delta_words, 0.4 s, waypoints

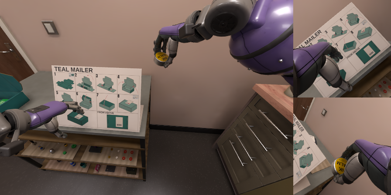R 55 142 393, -18 93 33, -45 -38 81, 48, tips 16 15 124, 20 78 125, 4 77 125, -13 72 122. L -274 328 246, 7 97 25, -27 26 -93, 79, tips 15 0 124, 21 -94 125, 4 -94 125, -12 -95 122. Base. Head -14 40. Camera 1312, 0 64 77, 100 0 0

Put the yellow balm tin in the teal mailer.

R left 1 close 15t500518497i499488498m500494499r500500500 L right 0t500500500i500501500m500500500r500500500 B509546491
